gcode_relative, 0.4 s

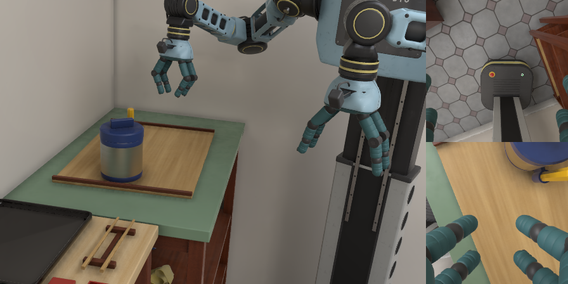R 255 -472 1085, 13 3 -99, 19 -98 -1, 33, tips 19 -24 131, 19 24 131, -19 24 131, -19 -24 131. L 473 83 1132, 0 0 -100, 0 -100 0, 112, tips 19 66 131, 19 -66 131, -19 -66 131, -19 66 131. Base. Camera 1236 332 1435, -77 -52 -36, -58 81 7

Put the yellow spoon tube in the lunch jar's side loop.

M2
